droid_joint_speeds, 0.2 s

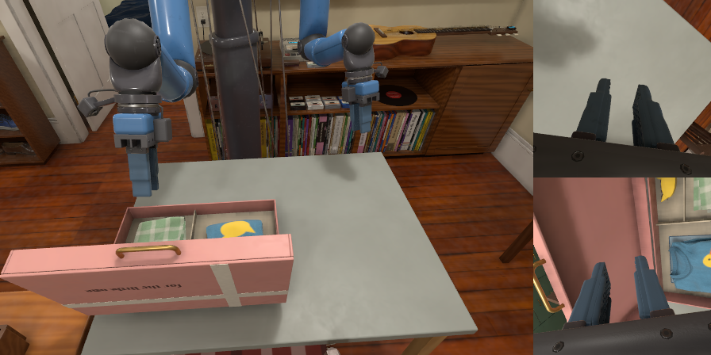R joints 17 21 109 -5 -102 -89, 585 -390 304, 42 -21 -88, -83 29 -47, 28. L joints -9 -6 124 -3 -98 -82, 451 171 192, 34 0 -94, 94 1 34, 26. Torso joints 767. Base. Camera 1011 -337 662, -68 27 -68, 39 92 -2

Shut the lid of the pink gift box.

[-0.04, 0.32, -0.06, 0.11, -0.17, 0.08, 0.70, 0.00, 0.00, 0.01, 0.00, 0.00, 0.00, 0.72, 0.000, 0.000, 0.000, 0.00]
